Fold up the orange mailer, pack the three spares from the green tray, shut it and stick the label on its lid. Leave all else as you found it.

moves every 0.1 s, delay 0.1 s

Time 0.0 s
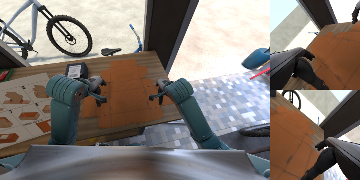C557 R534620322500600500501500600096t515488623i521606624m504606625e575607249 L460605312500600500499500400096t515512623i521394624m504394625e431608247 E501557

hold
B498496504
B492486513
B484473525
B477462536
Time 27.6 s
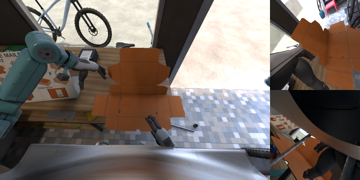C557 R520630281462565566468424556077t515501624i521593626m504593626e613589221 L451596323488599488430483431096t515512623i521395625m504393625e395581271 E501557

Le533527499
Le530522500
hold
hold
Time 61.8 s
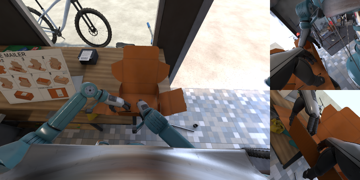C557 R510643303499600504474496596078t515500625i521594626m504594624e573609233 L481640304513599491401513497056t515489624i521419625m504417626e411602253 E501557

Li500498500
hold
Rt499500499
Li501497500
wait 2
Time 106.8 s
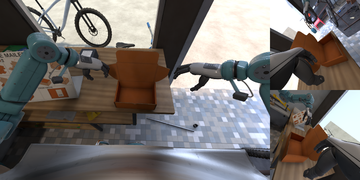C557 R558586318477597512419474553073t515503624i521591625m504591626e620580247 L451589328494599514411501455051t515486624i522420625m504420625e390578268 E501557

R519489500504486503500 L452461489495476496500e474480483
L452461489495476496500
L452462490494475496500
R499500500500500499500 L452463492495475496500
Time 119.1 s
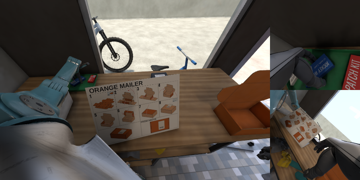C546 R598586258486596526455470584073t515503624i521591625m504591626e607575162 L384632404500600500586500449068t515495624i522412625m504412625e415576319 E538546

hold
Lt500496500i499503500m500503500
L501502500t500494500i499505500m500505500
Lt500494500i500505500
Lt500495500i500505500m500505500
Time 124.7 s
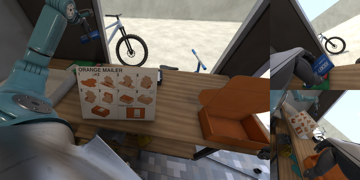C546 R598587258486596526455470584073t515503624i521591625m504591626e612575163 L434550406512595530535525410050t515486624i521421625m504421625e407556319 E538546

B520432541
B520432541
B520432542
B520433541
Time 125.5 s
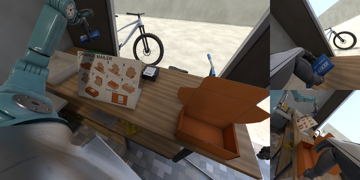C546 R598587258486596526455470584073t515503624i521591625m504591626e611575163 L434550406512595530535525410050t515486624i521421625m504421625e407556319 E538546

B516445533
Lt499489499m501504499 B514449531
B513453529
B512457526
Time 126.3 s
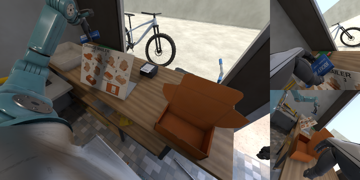C546 R598587258486596526455470584073t515503624i521591625m504591626e609575163 L434550406512595530535525410050t514486624i521421625m505421625e406556321 E538546

Lt502489499 B504485509
B503490506
hold
hold
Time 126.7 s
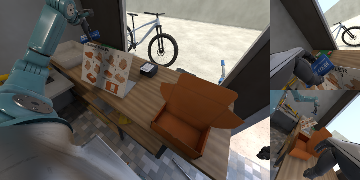C546 R598587258486596526455470584073t515503624i521591625m504591626e607575162 L434550406512595530535525410050t515486624i521421625m505421625e405556321 E538546

hold
hold
hold
L518514485499508502500
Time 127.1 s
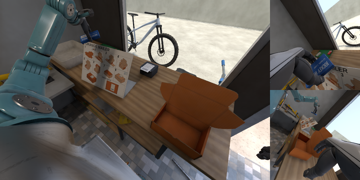C546 R598587258486596526455470584073t515503624i521591625m504591626e607575162 L434550406512595530535525410050t515486624i521421625m505421625e405556321 E538546

L535529471497516504500
L543537464496520505500
L544536464496520505500
L544536463496520505500
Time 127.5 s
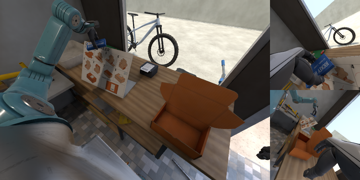C546 R598587258486596526455470584073t515503624i521591625m504591626e607575162 L448561395512596524513523403050t515486624i521421625m505421625e406568317 E538546

L543535463496521505500
L543535464496521505500
L544535465496520504500
L545535464496520504500
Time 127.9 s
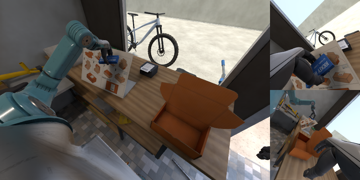C546 R598587258486596526455470584073t515503624i521591625m504591626e607575162 L467576379511598516483517403050t515486624i521421625m505421625e408576314 E538546

L544535463496520505500
L544532463497518504500
L546529462497517503500
L548525461497515503500
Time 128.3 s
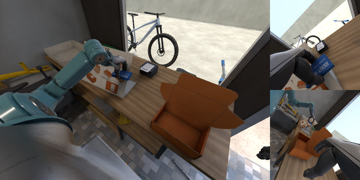C546 R598587258486596526455471584073t515503624i521591625m504591626e607575162 L486591363507599508456511411050t515486624i521421625m505421625e413581313 E538546

L548522460497513503500
L549517459498511503500
L550513458498510502500
L551510458498508501500
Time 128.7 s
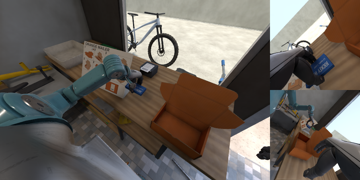C546 R598587258486596526455471584073t515503624i521591625m504591626e607575162 L507599346504600504440506420050t515486624i521421625m505421625e429588317 E538546

L551508458498506501500
L551507457499505501500
L551506457499505501500
L550506457499505501500
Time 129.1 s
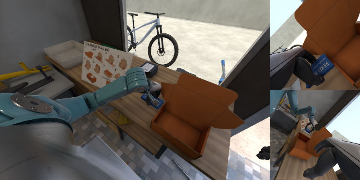C546 R598587258486596526455471584073t515503624i521591625m504591626e607575162 L528603328502600502433503426050t515486624i521421625m505421625e453595315 E538546

L550506458499505501500
L549511459499505501500
L545519462499505501500e535498490
L529539475e509501494
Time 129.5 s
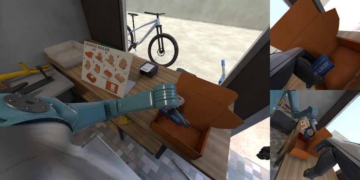C546 R598587258486596526455471584073t515503624i521591625m504591626e607575162 L550607311500600501428500431050t515486624i521421625m505421625e473596310 E538546

L512554490e488513488
L501554498499501499500e480518485
L499542500
L499527501
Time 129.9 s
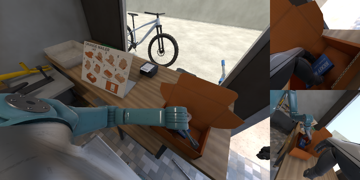C546 R598587258486596526455470584073t515503624i521591625m504591626e607575162 L555627306499600500426500433050t515486624i521421625m505421625e468601305 E538546

L499515501t500492499i500505500m499503499
L499506501t500497500i500502500m500501500
Lt500501500i500499500m500499500
Lt500501500i500499500
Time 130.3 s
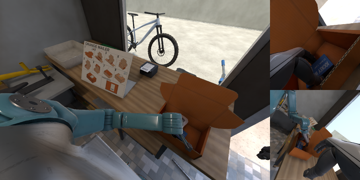C546 R598586258486596526455470584073t515503624i521591625m504591626e607575162 L555632306500600500426500433051t515487624i521421625m504421625e467602304 E538546

Lt500502500i500498500m500498500
Lt500502500i500498500m500497500
Lt500505500i500494500m500494500
hold
Lm500496500
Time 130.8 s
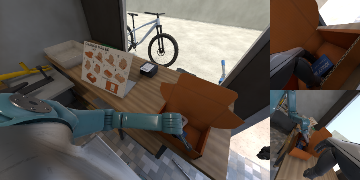C546 R598587258486596526455470584073t515503624i521591625m504591626e607575162 L555632306500600500426500433062t515492625i521415625m505415625e467602304 E538546

Li500498500
hold
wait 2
L499473499
L497445499t500497500i500502500m500502500
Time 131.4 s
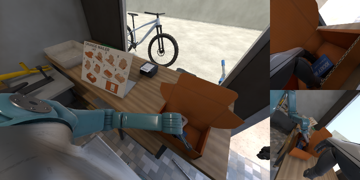C546 R598587258486596526455470584073t515503624i521591625m504591626e607575162 L555628306500600500426500433065t515493624i521413625m504413625e468601304 E538546

L491436503t500496500m500501500
L480445510500502501500t500498500m500502500e505484520
L463466521500504501500t500497500i500502500e478488523
L449487531500505501500t499500500i500501500e451493521
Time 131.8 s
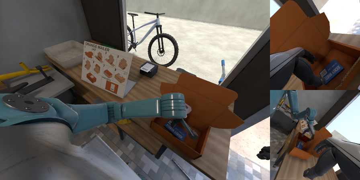C546 R598587258486595526455470584073t515503624i521591625m504591626e607575162 L546606310500600500424500435060t515490625i521415625m504415625e467596312 E538546

L442498535499505502500e435493517
L441500536499505502500t500501500e430488513
L442501535499505502500e428481509
L442501535500505502500
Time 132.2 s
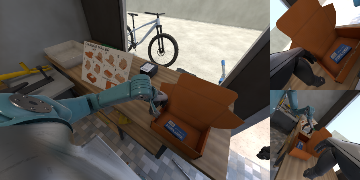C546 R598587258486595526455470584073t515503624i521591625m504591626e607576162 L521606325498600499419498441060t515490625i521416625m504415625e438591317 E538546

L442498536500503501500
L443495536
L444490537500497500500
L445485537501492499500e444451486
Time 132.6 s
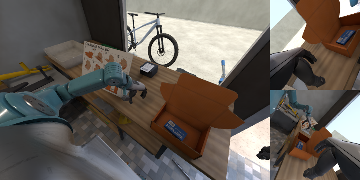C546 R598587258486595526455470584073t515503624i521591625m504591626e607576162 L497604340498600499419497442060t515491625i521416625m504415625e409574315 E538546

L449480535501488498500e457461482
L453476534502485497500e473485478
L454470535502481496500e485506477
L453466535502476496500
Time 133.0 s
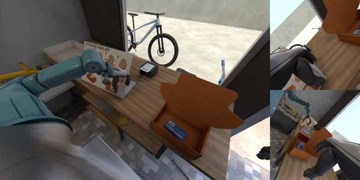C546 R598587258486595526455470584073t515503624i521591625m504591626e607576162 L477594354503600501432503426060t515491625i521416625m504415625e396566306 E538546

L454463535502473496500
L455461535503472495500
L456460535503471495500
L456461534503471495500
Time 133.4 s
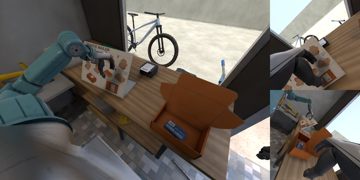C546 R598587258486596526455470584073t515503624i521591625m504591626e607576162 L458578369509599507466510407060t515491625i521416625m504415625e395568304 E538546

L456461534503471495500
L455461535503471494500
L455460535503471494500
L457461533503472495500
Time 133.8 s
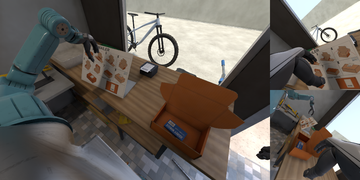C546 R598587258486596526455470584073t515503624i521591625m504591626e607576162 L440561383513598515507514401060t515491625i521416625m504415625e395561309 E538546

L471474523502480497500
L487490510
hold
hold
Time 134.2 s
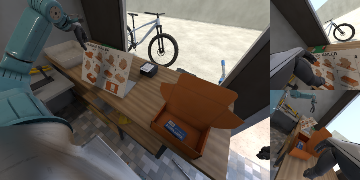C546 R598587258486596526455470584073t515503624i521591625m504591626e607575162 L432554389513597519524516404060t515491625i521416625m504415625e395555311 E538546

hold
B500501499
B499505497
B497510495
B496516491
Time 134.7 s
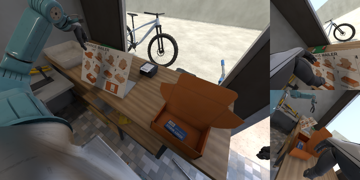C546 R598587258486596526455470584073t515503624i521591625m504591626e607575162 L432554389513597519524516404060t515491625i521416625m504415625e395556311 E538546

B495523487
B493529484
B492533481
B491538478
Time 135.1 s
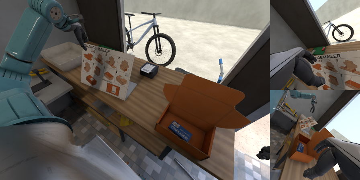C546 R598587258486596526455470584073t515503624i521591625m504591626e607576162 L432554389513597519524516404060t515491625i521416625m504415625e395556311 E538546

B490543475
B489548473
B488553471
L499500500 B487556468
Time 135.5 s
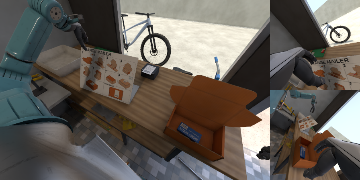C546 R598587258486595526455470584073t515503624i521591625m504591626e607576163 L432554389513597519524516404060t515491625i521416625m504415625e395556311 E538546

B487559466
B487562465
B486565463
B485567462
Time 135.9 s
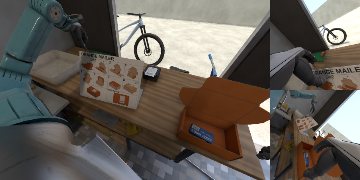C546 R598587258486595526455470584073t515503624i521591625m504591626e607576162 L432554389513597519524516404060t515491625i521416625m504415625e395556311 E538546

B485569461
B485569461
B485570460
B485570460
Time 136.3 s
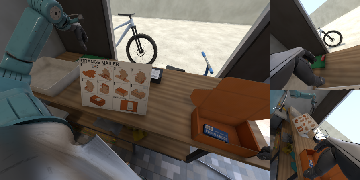C546 R598587258486595526455470584073t515503624i521591625m504591626e607576162 L432554389513597519524516404060t515491625i521416625m504415625e395556311 E538546

B485569461
B486568462
B486566462
B486564463
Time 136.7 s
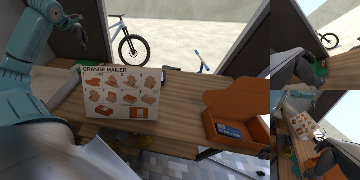C546 R599587258486596526455470584073t515503624i521591625m504591626e607576162 L432554389513597519524516404060t515491625i521416625m504415625e395556311 E538546

B486561465
B487558467
B488555469
B489551471
